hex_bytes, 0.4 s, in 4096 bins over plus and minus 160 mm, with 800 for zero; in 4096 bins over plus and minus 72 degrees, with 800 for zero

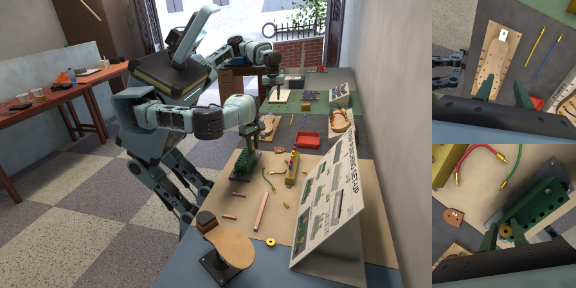R 98 589 1024, 1 100 0, -80 1 -60, 29. L 257 490 1373, 1 100 1, 97 0 -24, 43. Base. Camera 1443, -6 47 88, 99 12 0

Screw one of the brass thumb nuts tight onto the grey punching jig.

74682280B800800800BCA8008008008008008009C5800800800
